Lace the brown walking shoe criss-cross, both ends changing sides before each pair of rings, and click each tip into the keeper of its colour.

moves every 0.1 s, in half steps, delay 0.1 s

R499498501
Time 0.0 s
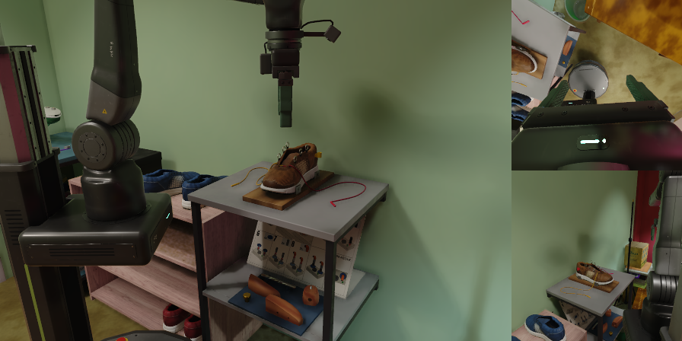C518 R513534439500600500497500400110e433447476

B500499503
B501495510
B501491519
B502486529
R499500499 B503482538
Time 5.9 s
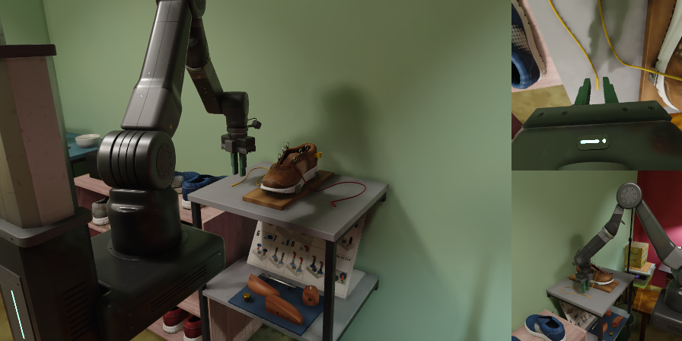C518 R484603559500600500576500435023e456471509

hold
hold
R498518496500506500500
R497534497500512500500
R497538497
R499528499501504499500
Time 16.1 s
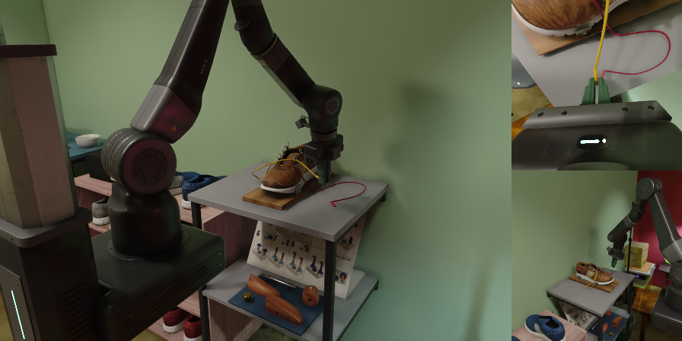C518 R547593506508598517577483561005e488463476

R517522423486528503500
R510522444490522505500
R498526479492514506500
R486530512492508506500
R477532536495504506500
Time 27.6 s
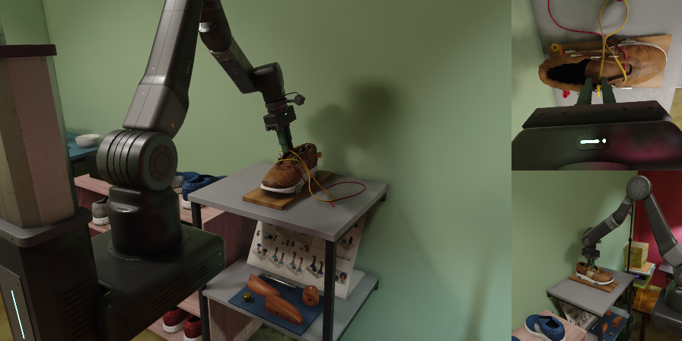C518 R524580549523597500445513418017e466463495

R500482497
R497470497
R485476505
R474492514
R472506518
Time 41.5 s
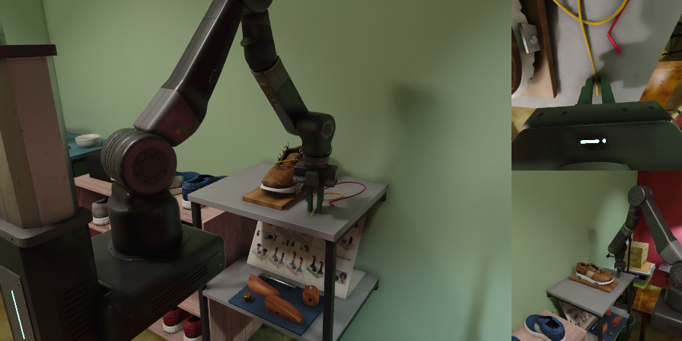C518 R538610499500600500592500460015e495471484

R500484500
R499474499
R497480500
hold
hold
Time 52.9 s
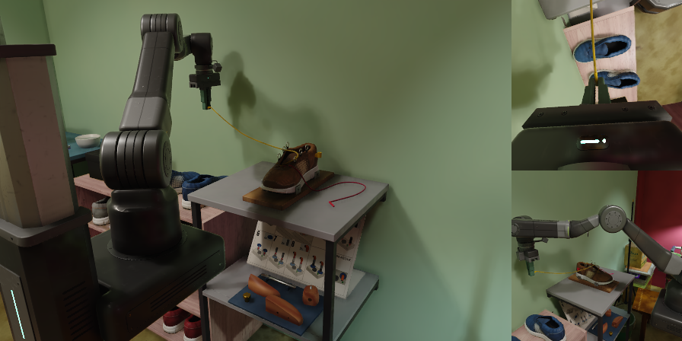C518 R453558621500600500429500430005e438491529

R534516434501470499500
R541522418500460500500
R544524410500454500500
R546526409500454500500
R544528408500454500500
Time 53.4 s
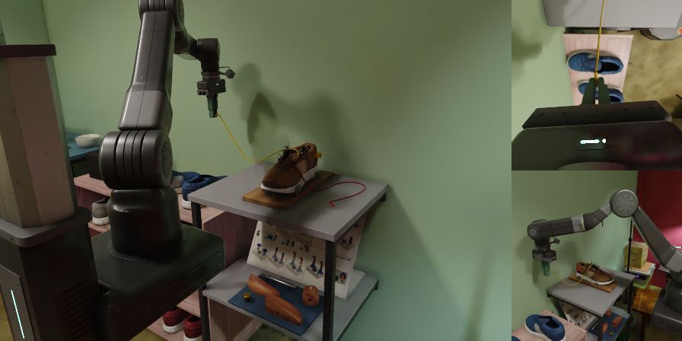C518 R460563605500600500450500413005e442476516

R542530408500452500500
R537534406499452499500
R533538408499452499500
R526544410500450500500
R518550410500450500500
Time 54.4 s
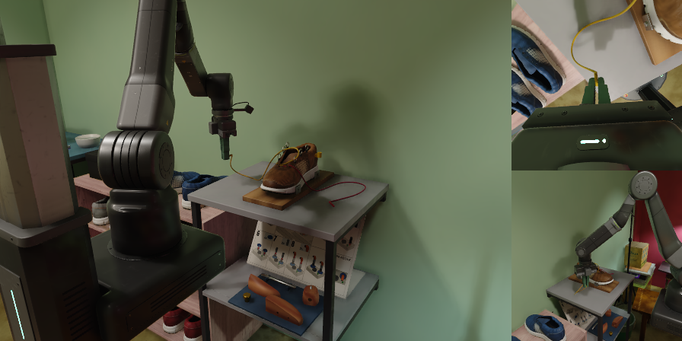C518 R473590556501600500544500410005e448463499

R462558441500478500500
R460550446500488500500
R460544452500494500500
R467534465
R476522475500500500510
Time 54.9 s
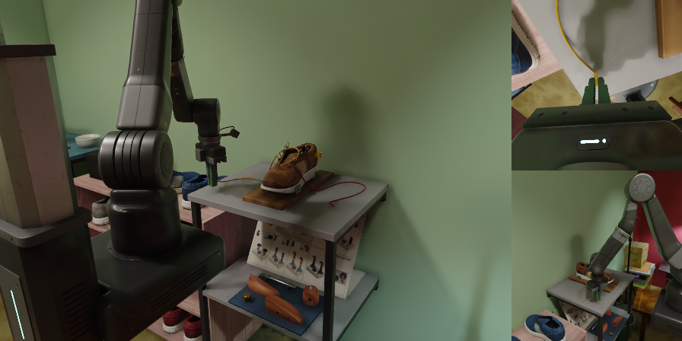C518 R463606541500600500560500420005e444465503

R488510486
hold
R501498499
hold
hold
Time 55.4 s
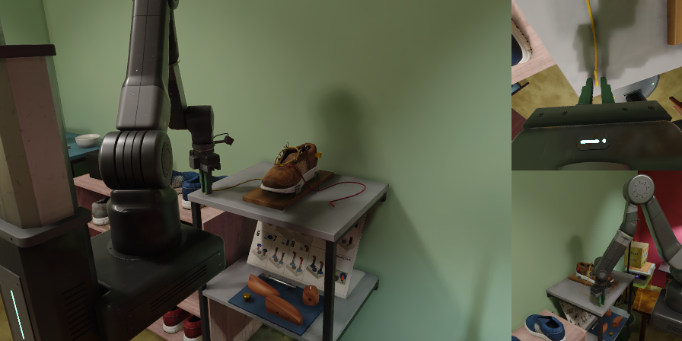C518 R459609537500600500560500420015e442466505

hold
hold
R511480497501500501507
R524458492
R536440487500498500500
R549432485500494500500
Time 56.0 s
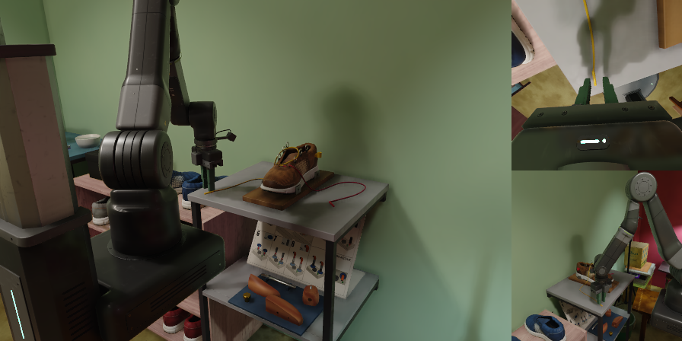C518 R462605537500600500560500420022e444463500

R562428483500490500500
R570426480500488500500
R574428479500488500500
R578434480499486499500
R585446478499484499500
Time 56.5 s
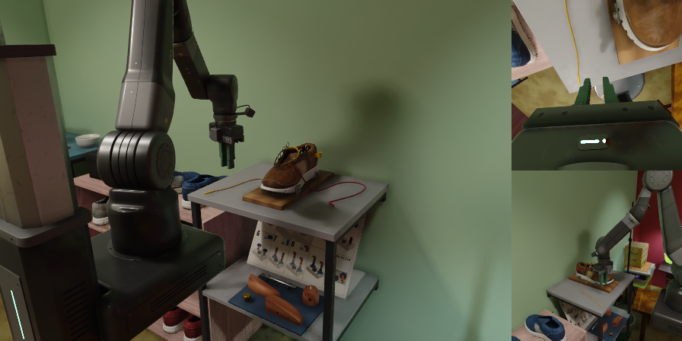C518 R479586533499600501566501425022e450454483

R591456475500486500500
R595470473500486500500
R598484473500486497500
R601494473500486497500
R601500473500486500500
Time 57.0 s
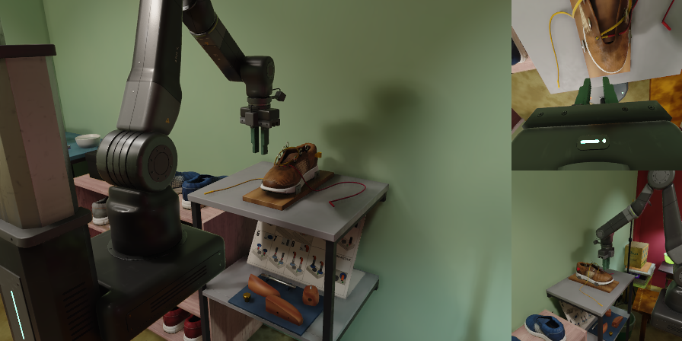C518 R504575526500600501576501435022e459453476

R601510473500486500500
R599518475499486499500
R591534475499484499500
R584550477500484497500
R576566480501486499500
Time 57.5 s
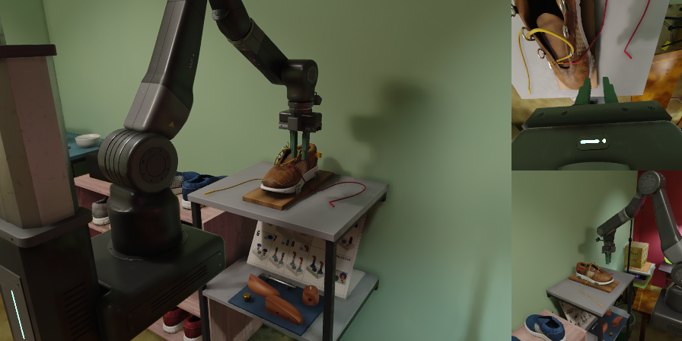C518 R532579519499600500585501447022e476459480

R566574482501486499500
R556574484500488497500
R546566485500490497500
R534548490500492500500
R521530495500494500500
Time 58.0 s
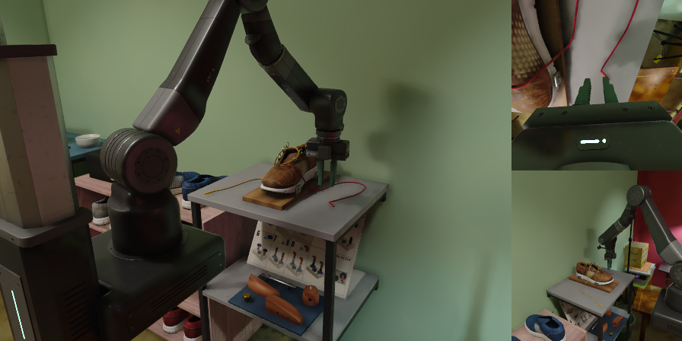C518 R550599514500600500591500458022e494471487

R510514498
hold
hold
hold
hold
hold
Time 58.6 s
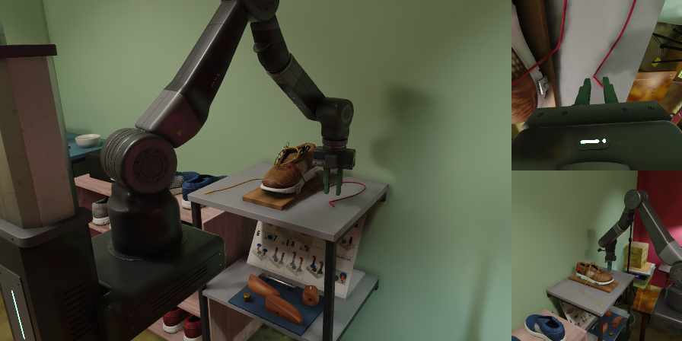C518 R553603514500600500592500460022e497475488

hold
R497498500
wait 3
R496514502500492500500
R493530502500484500500
R496536502500488500500
R497528500501494499500
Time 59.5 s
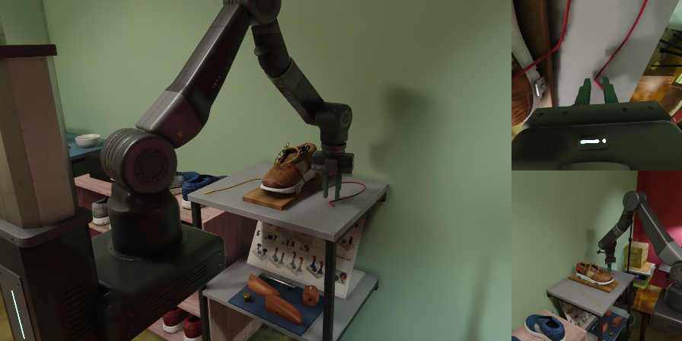C518 R552606514500600500594500466022e498477490

R497514500
hold
hold
R499498499500500500492
hold
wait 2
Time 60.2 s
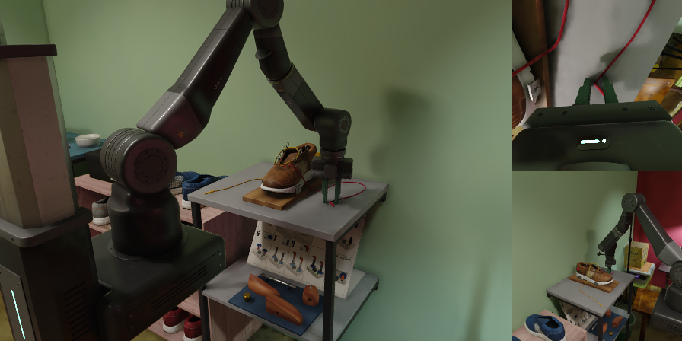C518 R552610514500600500595500469022e500479491

hold
hold
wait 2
R499500499500500500486
hold
hold
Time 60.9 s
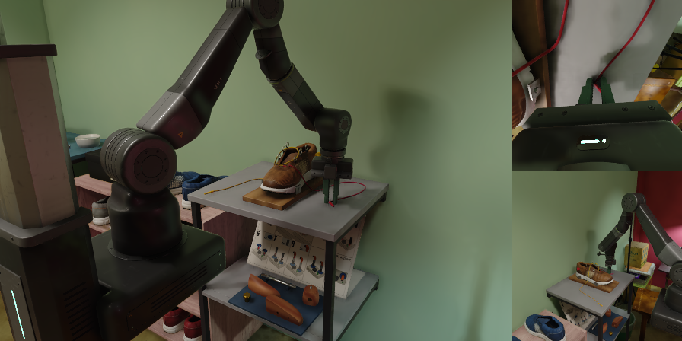C518 R552610514500600500595500469014e500479491

hold
hold
hold
R497488500
R497466500
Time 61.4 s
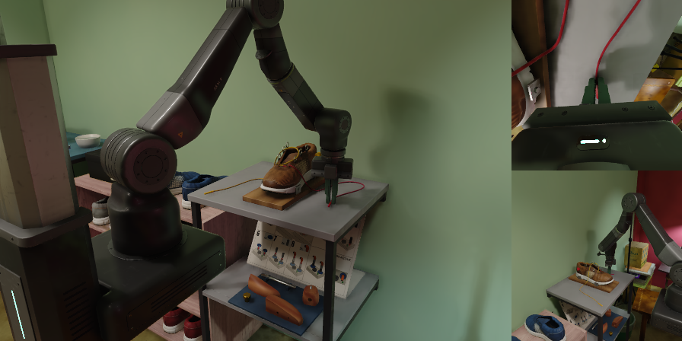C518 R552610514500600500595500469005e500479491

R497442500500508500500
R496422502500522500500
R489408503500542500500
R483400506500566500500
R480398506500580500500
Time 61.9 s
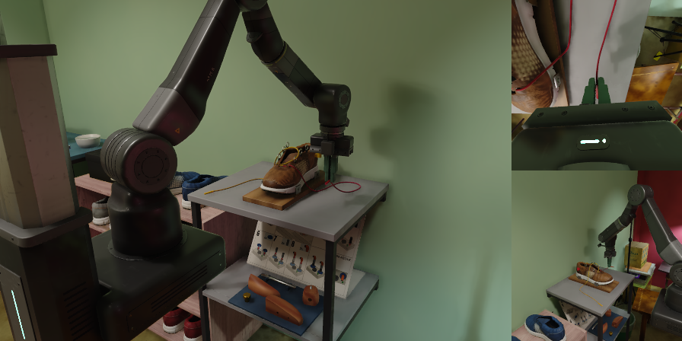C518 R551591515500600501584500447005e492470485

R480398506499584501500
R480398506499586501500
R482398508500588500500
R472406512501590501500
R460418520503590500500
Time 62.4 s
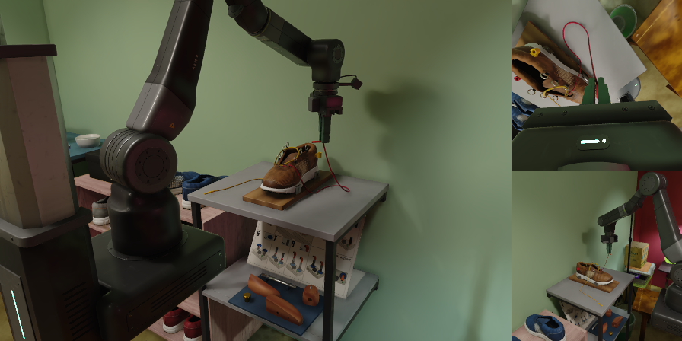C518 R546563517500600500519500402005e478458476

R446444529504584498500
R429478541507574498500
R421508547510560498500
R419528550510548495500
R424542547508540494500
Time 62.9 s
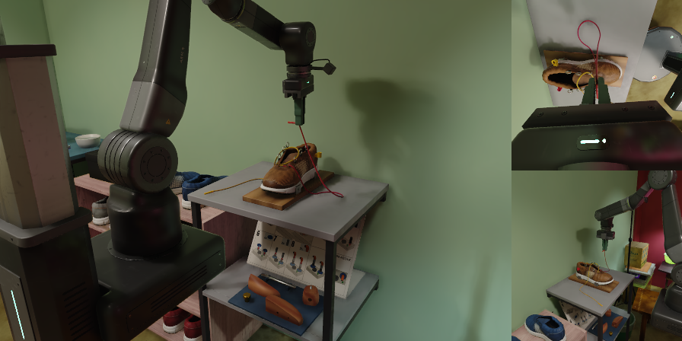C518 R528555528504600506452507413005e465453471

R434550539508536491500
R457556523508530486500
R489564500506522479500
R515564489505516474500
R528556493502512472500
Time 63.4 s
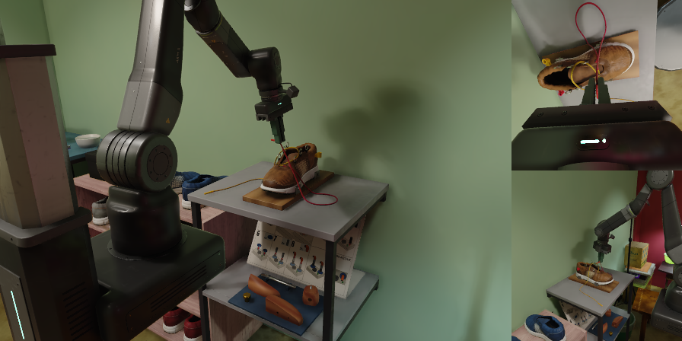C518 R517569534517598509432518429005e460453476

R530542506500508476500
R525526517501504482500
R516512515500502489500
R506504505
R501500499501500499500
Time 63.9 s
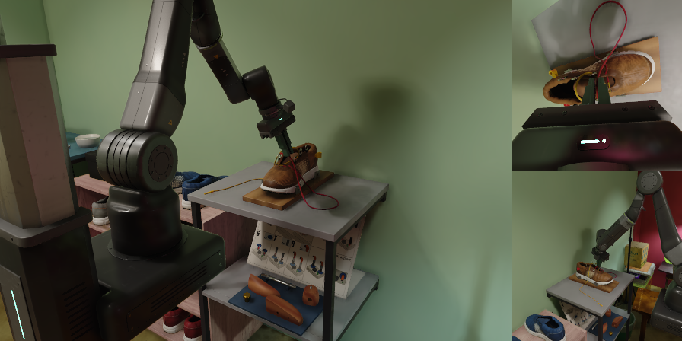C518 R524580537536593507432532434005e463457485

R500498497
hold
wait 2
R501498496
hold
hold
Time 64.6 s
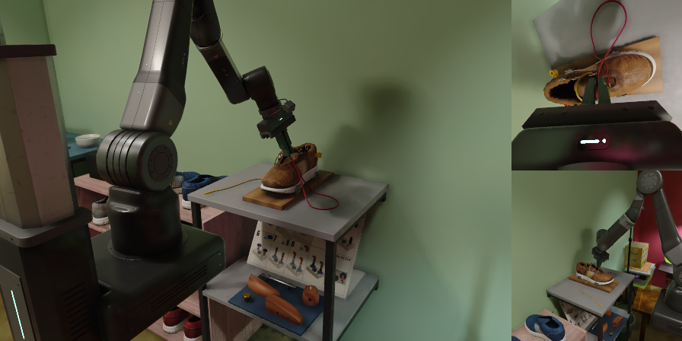C518 R524580537537593508432532434005e463457485

hold
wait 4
R499508504500494500500
R495516509501488501500
R487516518509480508500
R480512525515476516500
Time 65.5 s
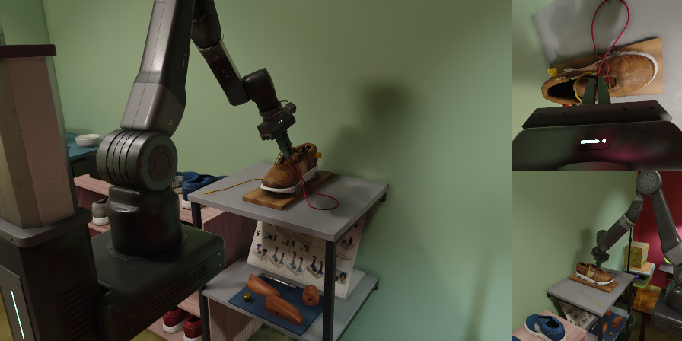C518 R524582538536593510435532431005e464458486

R478510526516476521500
R480510522513478518500
R488504513507486510500
R493502505503494503512
hold
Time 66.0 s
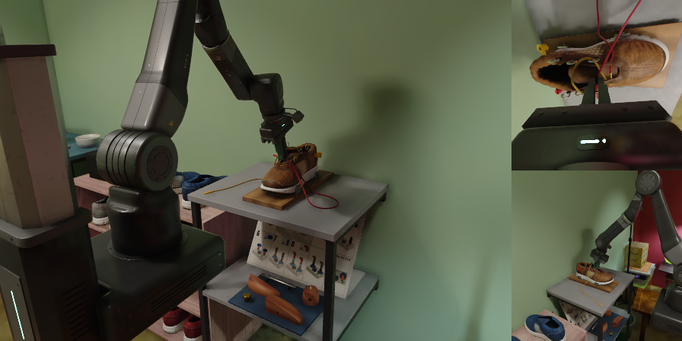C518 R520584543520595526445533423005e466458486

hold
hold
R500500500
R497486494497500494500
R495470490491500489500
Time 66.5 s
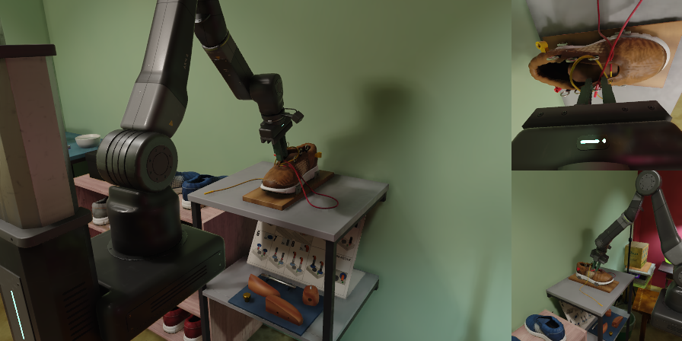C518 R519584543519594527445533423017e466458486

R484474499488500486500
R476488511489500485500
R472502518491500486500
R477508517492500488500
R488506508
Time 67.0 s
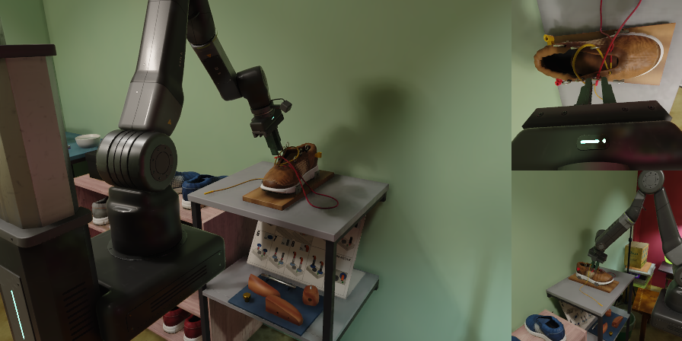C518 R515580545530594518449532420017e460457486

R496502502500500497500
hold
hold
hold
R504510501497500497500
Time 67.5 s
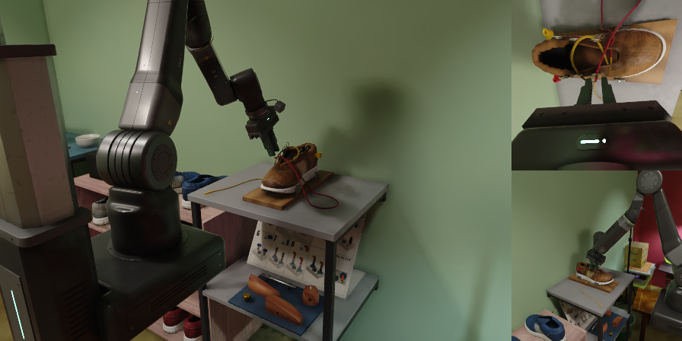C518 R513581546534593517451532419017e459458488

R507520504494500495500
R507522507495500493500
R505518507497500494500
R501510501
hold
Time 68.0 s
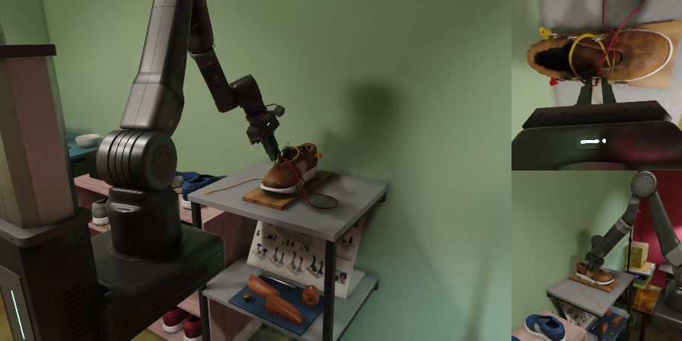C518 R514586548537592513452531418017e460461493

hold
R499498499500500500483
hold
hold
hold
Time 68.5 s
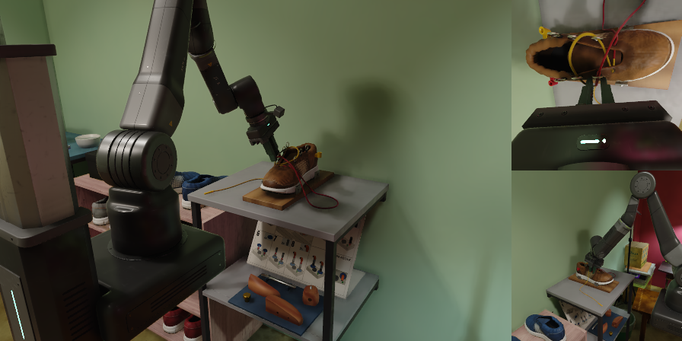C518 R514586548538592513452531418006e460461493

R497498500
R482500511499502504500
R464504524498502509500
R449506537496504510500
R447510546496508513500
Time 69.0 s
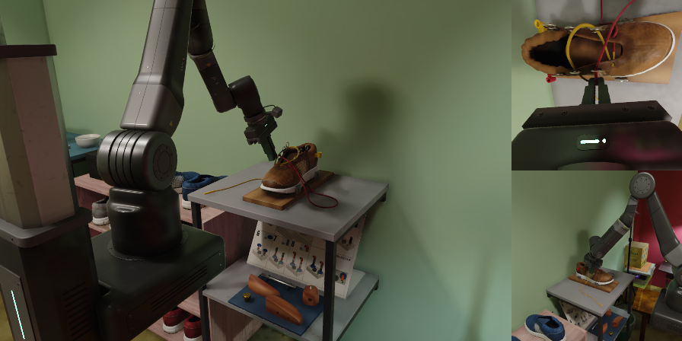C518 R511587551535593512450529418005e459462495

R443516562498512514500
R439520575498516517500
R437522583499518518500
R440524586501518520500
R440524586502518518500
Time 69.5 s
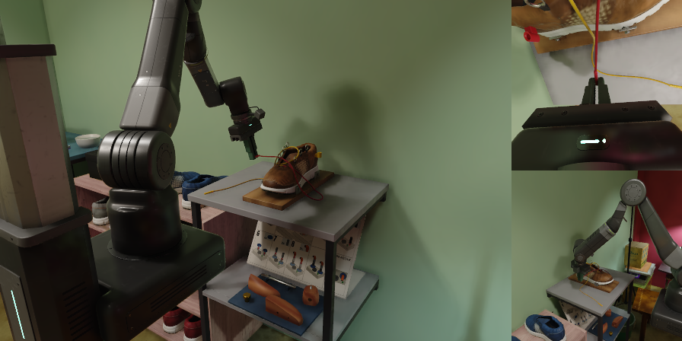C518 R495592569522597505437519425005e454469507

R443522583501518517500
R449520573502516515500
R460518558502512513500
R480522528500508511500
R500530500499506510500
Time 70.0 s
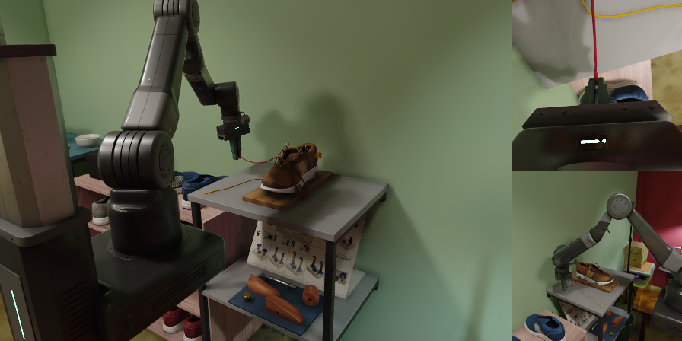C518 R480598591508600504424509436005e450482521

R519536474498502509500
R529538459496500507500
R528530461497500506500
R520522469497500503510
R511512483
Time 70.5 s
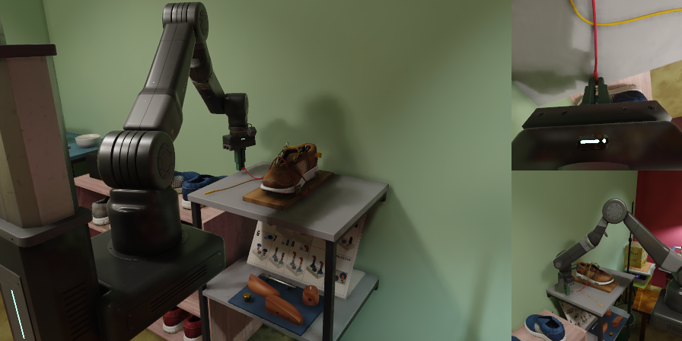C518 R485608585501600501422501438005e456486523

hold
hold
hold
hold
R503496497500500500504
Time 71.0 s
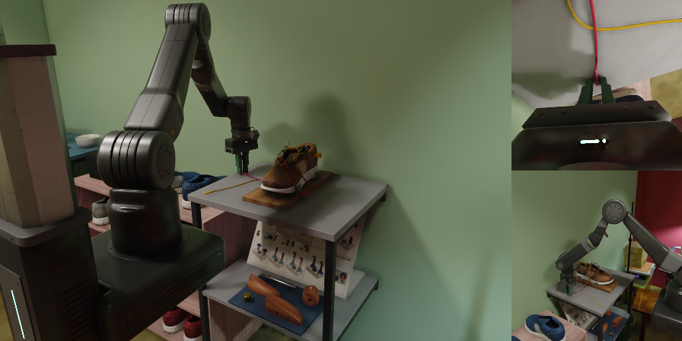C518 R486609583500600500422500438015e457486523

R511492485
R519486474
R521484471
R519486477
R509494487
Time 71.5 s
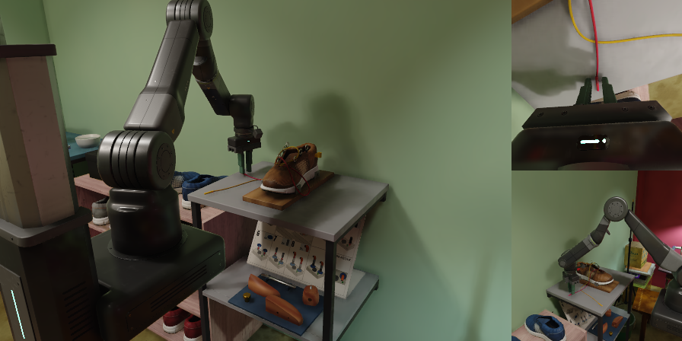C518 R489607579500600500422500438019e459483521

hold
R500498497
hold
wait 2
R500514497
R498526496500498500481
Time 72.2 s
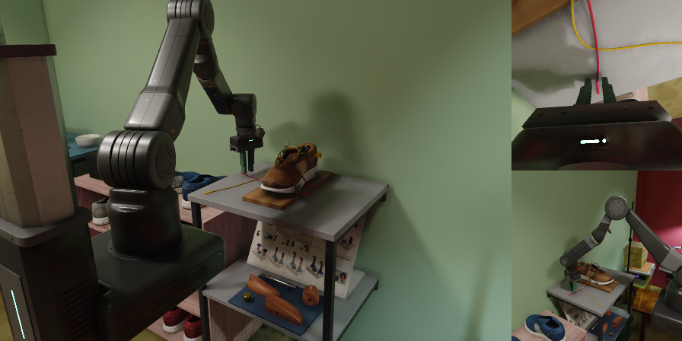C518 R490607578500600500422500438019e459482520

R498520496
hold
hold
hold
hold
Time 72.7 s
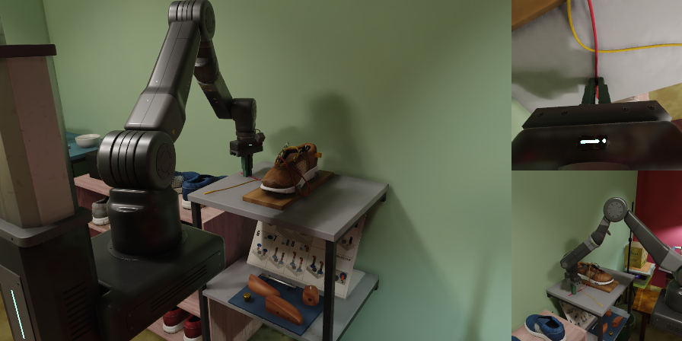C518 R490610577500600500422500437005e460484521

R499496499
R487478499501494501500
R472460501501488501500
R442456504500482500500
R415462509500476500500
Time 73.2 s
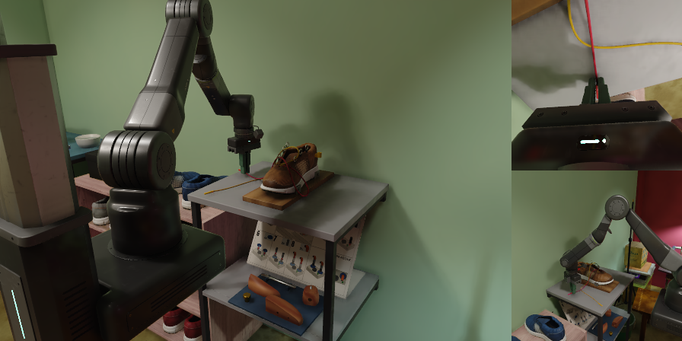C518 R488607578500600500424500435005e458481519

R398472510500474500500
R393482510500476500500
R390486510499476501500
R390484510499474501500
R390484510501474501500
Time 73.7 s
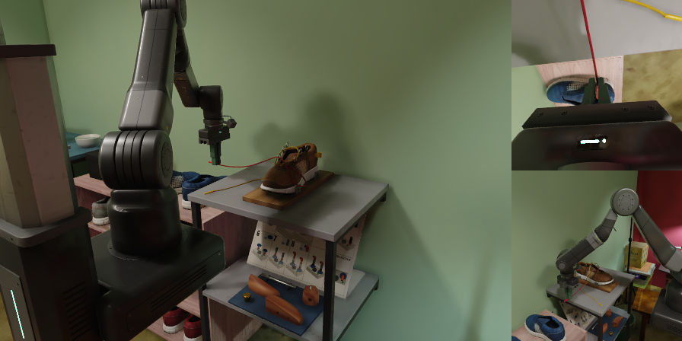C518 R463600580500600500440500420005e442476516

R390486510501476501500
R390486510500476500500
R391486509500474500500
R397486508501476501500
R408486508500480503500
